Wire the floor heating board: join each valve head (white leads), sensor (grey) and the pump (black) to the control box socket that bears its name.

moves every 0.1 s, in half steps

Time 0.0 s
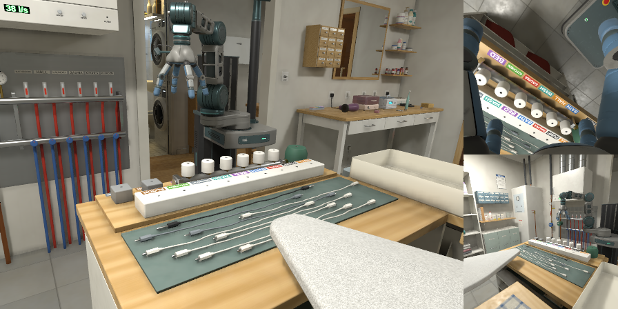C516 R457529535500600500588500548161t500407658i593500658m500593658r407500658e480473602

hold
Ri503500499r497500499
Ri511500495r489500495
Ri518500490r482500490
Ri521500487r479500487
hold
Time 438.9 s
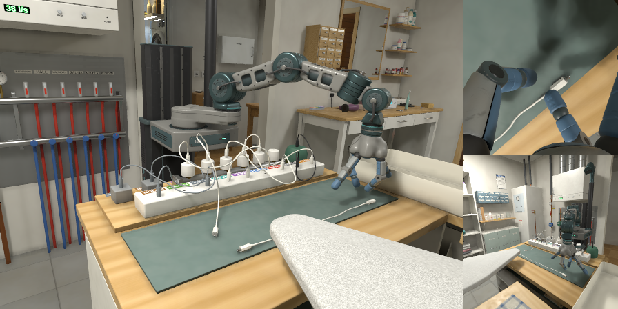C516 R607589473500600500549500413021t500480658i624500638m500520658r376500638e551505514

B519500500
B513500500
hold
hold
hold
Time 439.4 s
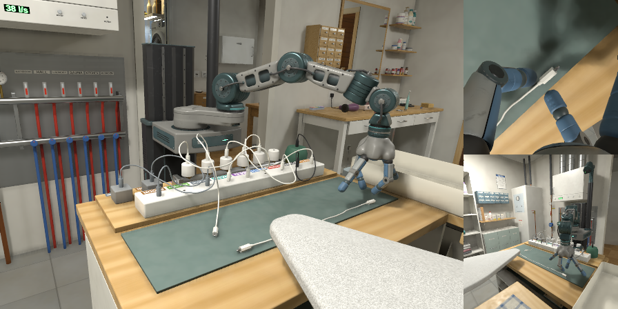C516 R609589469500600500549500413021t500480658i624500638m500520658r376500638e553505509

hold
hold
hold
hold
R505524489
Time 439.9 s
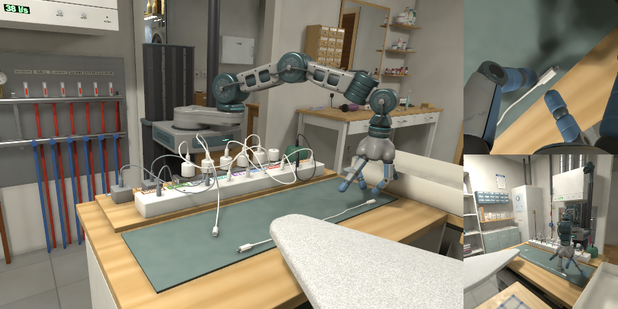C516 R610590469500600500549500413021t500480658i624500638m500520658r376500638e553505509

R509546482500498500500
R509548484
R504532495
R500514500
hold
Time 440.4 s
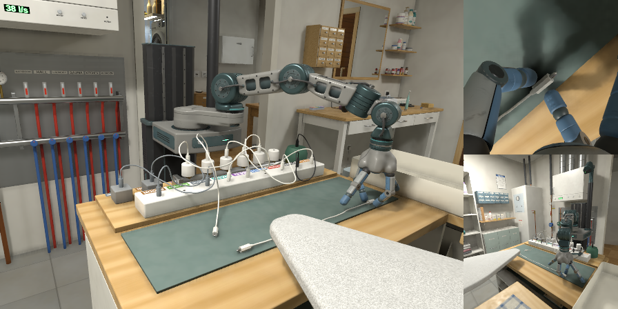C516 R611598466500600500550500413020t500480658i624500638m500519658r376500638e555513506

hold
Rt500505500m500495500
hold
Rt500506500m500495500
Rt500504498i499500501m500495498r502500502
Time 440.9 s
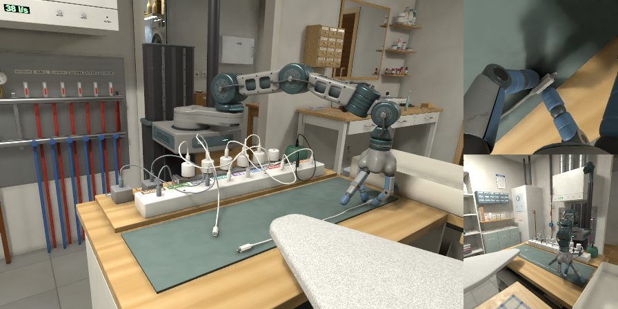C516 R611598466500600500550500413012t500484658i624500638m500514658r376500638e555513506

Rt500505498i496500503m500495498r504500504
Rt500502499i500500499m500499500r499500499
Rt500501500i501500499r498500498
Rt500502499i499500501m500496498r500500499
Ri497500503r503500503
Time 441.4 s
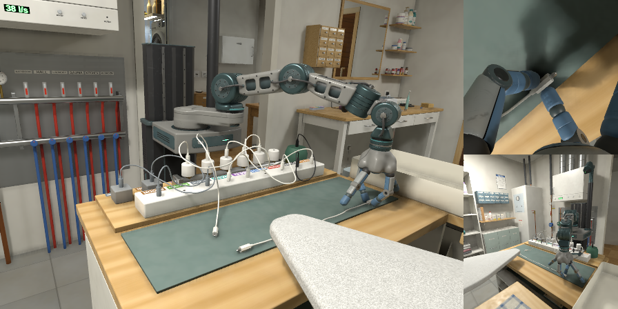C516 R611598466500600500550500413009t500485657i622500639m500513657r378500639e555513506

Rt500503499i494500505r507500506
Ri493500505
Ri493500505r505500504
R500496500i495500504r504500503
R500490500
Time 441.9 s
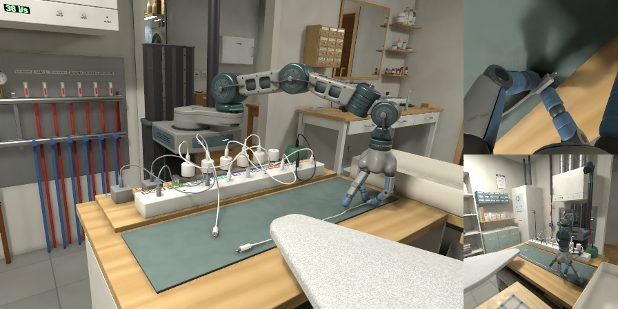C516 R611598466500600500550500413008t500486657i614500646m500513657r385500646e555513506

R500476500i497500502r503500502
R499464506
R492456532r503500502
R484452563
R478446586
